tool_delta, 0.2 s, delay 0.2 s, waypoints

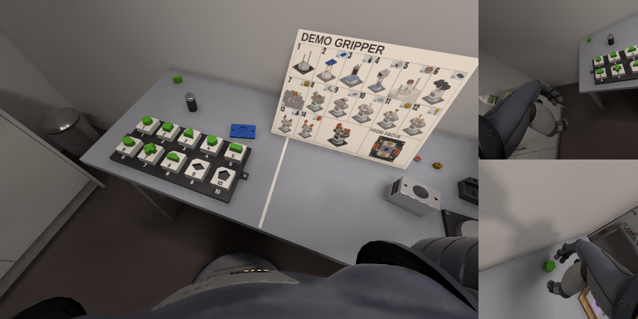R 838 435 315, -2 100 0, 97 2 23, 47, tips 15 16 124, 24 78 125, 6 78 125, -10 40 66, -21 39 60. L -499 197 145, 0 100 0, 15 0 -99, 37, tips 15 -21 124, 24 -73 126, 6 -73 126, -10 -41 66, -21 -39 60. Base. Camera 505, 0 84 55, 100 0 0

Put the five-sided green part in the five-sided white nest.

R498520514498500509500i499500500m500499500r500501499l500500500 L499500500500500500501t500501500r500500500l500500500 B500500500
